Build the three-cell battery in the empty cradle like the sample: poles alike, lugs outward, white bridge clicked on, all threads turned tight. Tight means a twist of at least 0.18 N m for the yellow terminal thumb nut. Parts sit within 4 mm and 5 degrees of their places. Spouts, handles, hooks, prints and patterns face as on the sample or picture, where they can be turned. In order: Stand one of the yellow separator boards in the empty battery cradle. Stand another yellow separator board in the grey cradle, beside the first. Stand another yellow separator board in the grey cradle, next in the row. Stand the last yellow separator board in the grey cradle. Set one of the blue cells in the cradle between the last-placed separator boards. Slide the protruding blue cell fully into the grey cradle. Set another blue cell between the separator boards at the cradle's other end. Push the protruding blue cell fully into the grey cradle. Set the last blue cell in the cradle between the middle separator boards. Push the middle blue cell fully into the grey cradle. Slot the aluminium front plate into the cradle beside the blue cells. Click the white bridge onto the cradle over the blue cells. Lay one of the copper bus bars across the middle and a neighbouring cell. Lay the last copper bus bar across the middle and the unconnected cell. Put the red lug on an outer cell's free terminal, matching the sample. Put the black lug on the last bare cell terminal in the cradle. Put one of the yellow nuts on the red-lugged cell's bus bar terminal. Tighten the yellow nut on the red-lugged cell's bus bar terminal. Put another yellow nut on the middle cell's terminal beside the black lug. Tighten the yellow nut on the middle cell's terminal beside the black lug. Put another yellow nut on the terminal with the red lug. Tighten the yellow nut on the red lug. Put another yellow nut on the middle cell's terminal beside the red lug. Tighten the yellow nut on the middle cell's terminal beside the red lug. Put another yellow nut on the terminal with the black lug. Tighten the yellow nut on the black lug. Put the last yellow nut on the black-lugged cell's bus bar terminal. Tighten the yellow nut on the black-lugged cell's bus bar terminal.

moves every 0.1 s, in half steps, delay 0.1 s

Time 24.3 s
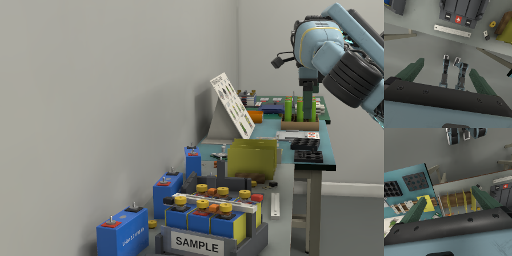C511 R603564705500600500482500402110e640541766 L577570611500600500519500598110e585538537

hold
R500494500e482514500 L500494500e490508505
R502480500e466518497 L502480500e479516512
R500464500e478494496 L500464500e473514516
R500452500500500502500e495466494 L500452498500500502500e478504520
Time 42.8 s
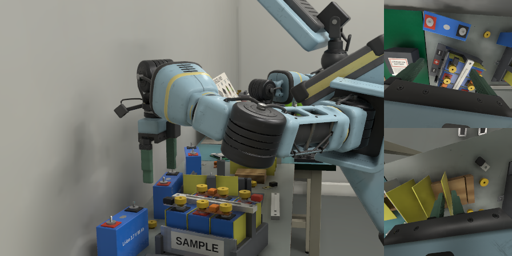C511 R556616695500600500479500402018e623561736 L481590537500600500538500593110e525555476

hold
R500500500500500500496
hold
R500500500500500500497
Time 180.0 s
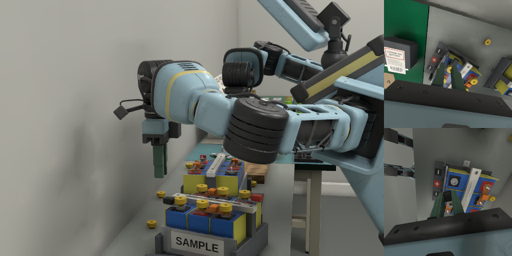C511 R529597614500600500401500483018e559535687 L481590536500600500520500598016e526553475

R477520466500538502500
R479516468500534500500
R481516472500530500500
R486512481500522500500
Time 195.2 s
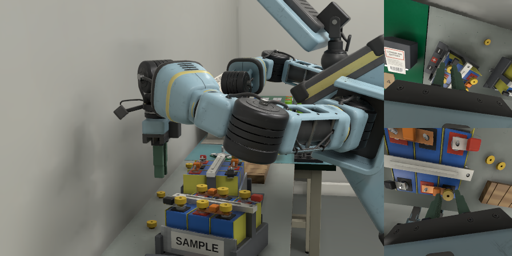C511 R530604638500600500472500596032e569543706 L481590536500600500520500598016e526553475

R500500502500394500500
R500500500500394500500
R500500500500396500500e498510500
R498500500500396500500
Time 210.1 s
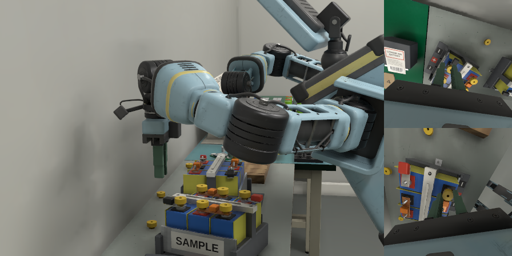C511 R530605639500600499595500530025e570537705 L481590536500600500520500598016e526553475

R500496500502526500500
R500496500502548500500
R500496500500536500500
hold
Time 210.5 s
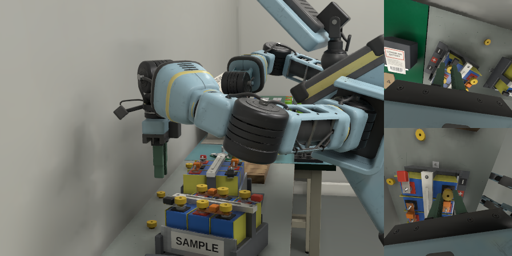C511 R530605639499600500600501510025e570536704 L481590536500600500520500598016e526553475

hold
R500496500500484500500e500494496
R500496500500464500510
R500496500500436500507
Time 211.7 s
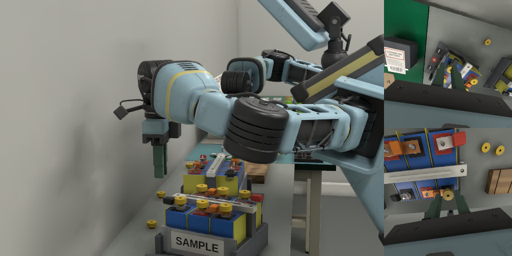C511 R530604638500600500498500600032e569542706 L481590536500600500520500598016e526553475

R500500500498394500500e500510504
R500500500498394500500
R500500500500394502500
R500500500500396502500
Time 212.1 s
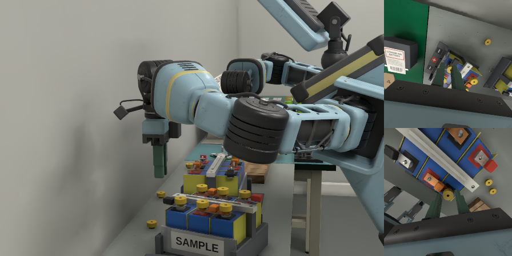C511 R530604638500600500428500569032e568545706 L481590536500600500520500598016e526553475

R500500500500396500500
R500500500500396500500e500510504
R500500500500400500500
R500500500500422500500
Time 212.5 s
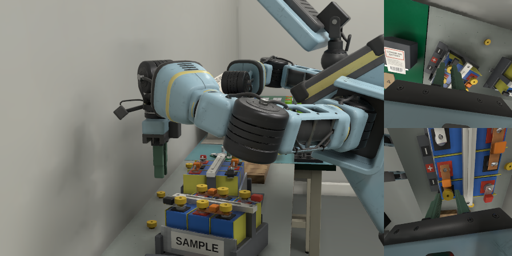C511 R530604638500600500400500500032e568548707 L481590536500600500520500598016e526553475

R500500500500452500468
R500500500500490500500
R500500500500526500500
R500500500500566500500e502490500
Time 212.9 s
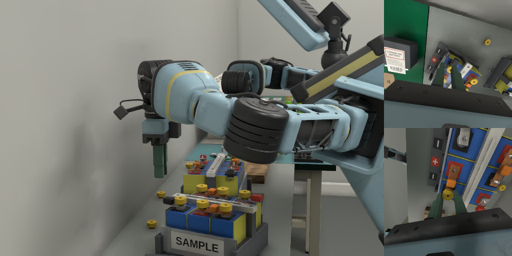C511 R530604638500600500403500475025e568549707 L481590536500600500520500598016e526553475

R500500500500596500500
R500500500500610500500e502486498
R500500500500612500500
R500500500500610500500e502486498
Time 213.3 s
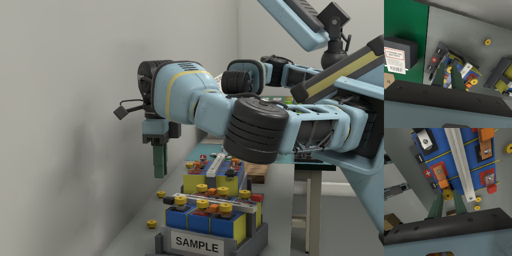C511 R530604638500600500410500543025e568547707 L481590536500600500520500598016e526553475

R500500500500612498500
R500500500500612498500e502482496
R500500500500612500500
R502500500500610500500
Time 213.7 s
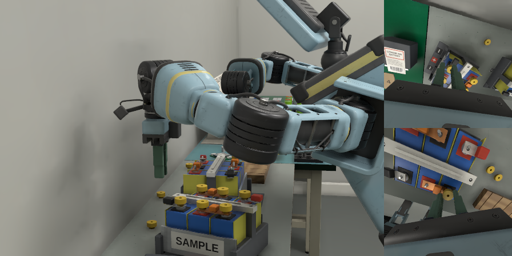C511 R530604638500600500471500596025e568544706 L481590536500600500520500598016e526553475

R502500500500610498500
R502500500500612498500e504480498
R500500500500614500500
R498500500502612500500
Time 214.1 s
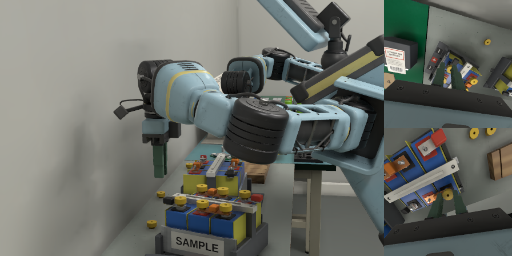C511 R530604638500600500550500587024e569541706 L481590536500600500520500598016e526553475

R500500500500608500500
R500500502500584500500
R500500502500556498500e502488496
R502500502500530498500
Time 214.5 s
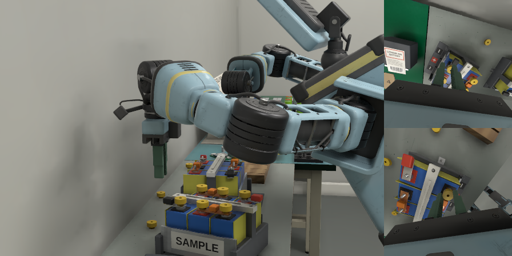C511 R530604638499600500592501539025e569538705 L481590536500600500520500598016e526553475

hold
hold
R502500502502528500500
R502500502502550500500
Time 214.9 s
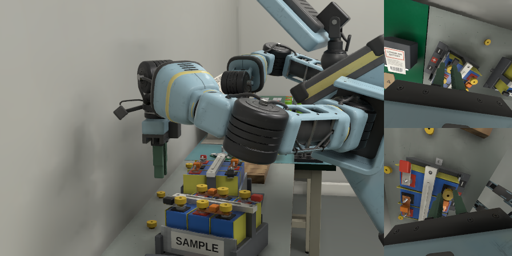C511 R530604638500600499595501530025e570537705 L481590536500600500520500598016e526553475

R502500502500538498500
R502500502500514498500
hold
hold
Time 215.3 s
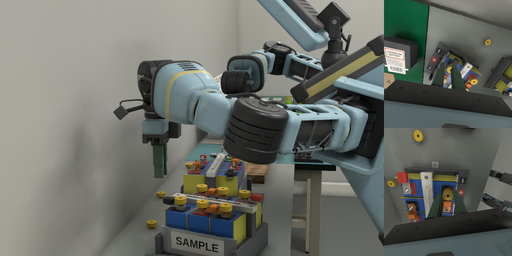C511 R530604638500600499600500509025e570536704 L481590536500600500520500598016e526553475

R500500502502526500500
R500500502502548500500
R502500500500536500500
hold
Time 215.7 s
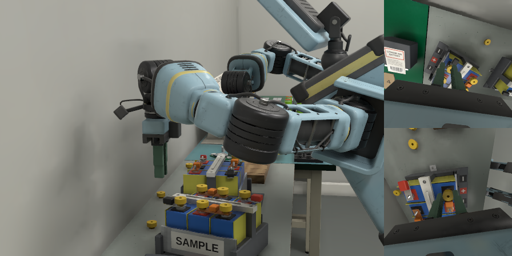C511 R530604639499600500599501488025e570535704 L481590536500600500520500598016e526553475

R500500500500502498500
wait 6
R500502500
hold
hold
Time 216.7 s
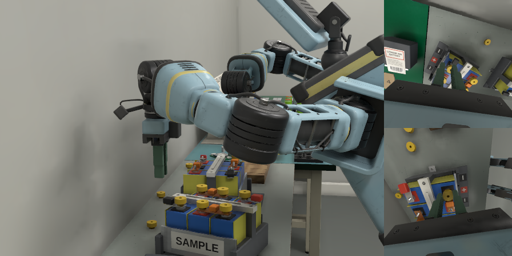C511 R530604639500600500599500485024e570535704 L481590536500600500520500598016e526553475

R500502500500484500500
R500502500500464500510
R500502498500440500508e498504500
R500502498500422500500
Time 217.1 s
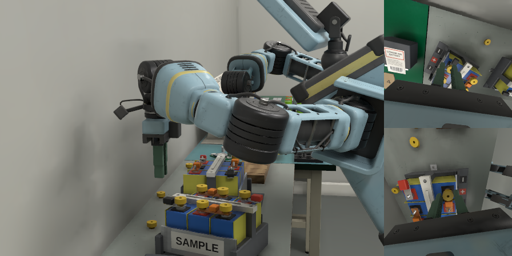C511 R530604639500600500600500502034e570536704 L481590536500600500520500598016e526553475

R500500498500414500500
R500500500498412500500
R500498502498412500500
R500500500500412500500
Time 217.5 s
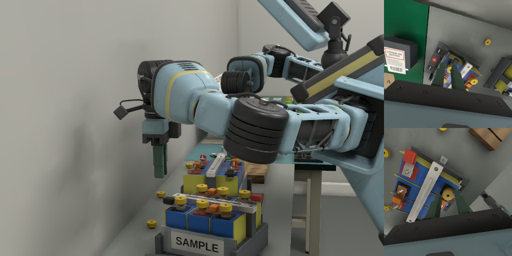C511 R530604638500600500579500561032e569538705 L481590536500600500520500598016e526553475

R500500500500414502500e498508500
R500500500500418500500
R500500500500434500500
R500500500500456500468
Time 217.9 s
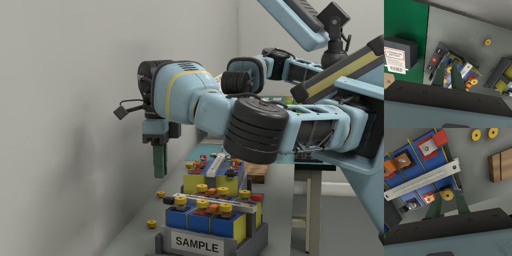C511 R530604638500600500530500595032e569541706 L481590536500600500520500598016e526553475

R500500500500490500500
R500500500500526500500
R500500500500560500500
R500500502500580500500e504484498
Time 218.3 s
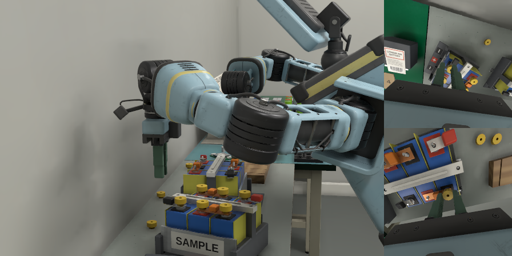C511 R530604638500600500530500595024e569542706 L481590536500600500520500598016e526553475

R500500502500574500500
R500500504500554500500
R500500504502528500500
R500500502502512500500
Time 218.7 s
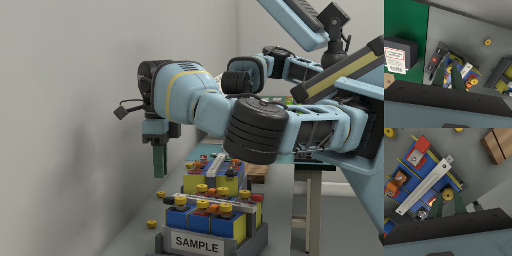C511 R530604638500600499568501573025e569540705 L481590536500600500520500598016e526553475

hold
hold
R500500502500526500500
R500500502500548498500
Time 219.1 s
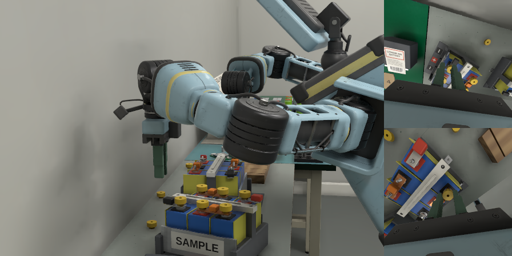C511 R530604638499600500571500570025e569539705 L481590536500600500520500598016e526553475

R502500502500536498500
hold
hold
R502500500500526500500
